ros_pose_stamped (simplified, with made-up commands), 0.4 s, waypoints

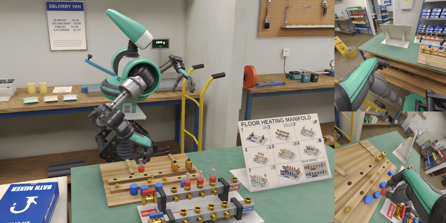R -78 -640 163, 0 1 -100, 99 13 0, 7, tips 15 36 125, 24 57 126, 6 58 125, -10 42 58, -22 41 53. L 336 22 263, -39 -38 -84, -66 75 -3, 96, tips 15 12 123, 21 -106 124, 4 -106 125, -13 -107 122, -28 -104 102. Base. Camera -313 -1709 724, 29 90 -31, 95 -30 1
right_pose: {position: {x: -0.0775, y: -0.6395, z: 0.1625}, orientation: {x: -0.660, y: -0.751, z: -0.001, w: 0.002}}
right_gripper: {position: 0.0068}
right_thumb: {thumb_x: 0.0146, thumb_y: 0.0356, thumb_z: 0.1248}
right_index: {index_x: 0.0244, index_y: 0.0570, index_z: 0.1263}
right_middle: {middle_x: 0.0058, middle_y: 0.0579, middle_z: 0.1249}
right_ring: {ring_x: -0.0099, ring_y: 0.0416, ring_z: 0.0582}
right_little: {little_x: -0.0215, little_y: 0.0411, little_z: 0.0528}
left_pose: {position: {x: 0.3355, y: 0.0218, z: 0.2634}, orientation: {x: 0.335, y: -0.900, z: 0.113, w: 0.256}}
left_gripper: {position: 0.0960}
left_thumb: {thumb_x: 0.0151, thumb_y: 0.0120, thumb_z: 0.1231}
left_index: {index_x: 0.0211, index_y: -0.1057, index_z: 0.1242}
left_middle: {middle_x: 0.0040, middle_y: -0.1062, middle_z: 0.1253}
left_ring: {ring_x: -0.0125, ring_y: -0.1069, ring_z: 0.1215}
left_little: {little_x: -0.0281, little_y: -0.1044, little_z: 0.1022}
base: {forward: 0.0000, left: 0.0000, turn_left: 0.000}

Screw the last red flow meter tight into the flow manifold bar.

right_pose: {position: {x: -0.0118, y: -0.7287, z: 0.1773}, orientation: {x: -0.627, y: -0.779, z: 0.003, w: -0.002}}
right_gripper: {position: 0.0000}
right_thumb: {thumb_x: 0.0165, thumb_y: 0.0453, thumb_z: 0.1221}
right_index: {index_x: 0.0234, index_y: 0.0512, index_z: 0.1240}
right_middle: {middle_x: 0.0057, middle_y: 0.0543, middle_z: 0.1233}
right_ring: {ring_x: -0.0099, ring_y: 0.0424, ring_z: 0.0575}
right_little: {little_x: -0.0211, little_y: 0.0411, little_z: 0.0528}
left_pose: {position: {x: 0.3361, y: 0.0216, z: 0.2633}, orientation: {x: 0.335, y: -0.899, z: 0.113, w: 0.256}}
base: {forward: -0.0001, left: 0.0001, turn_left: 0.000}
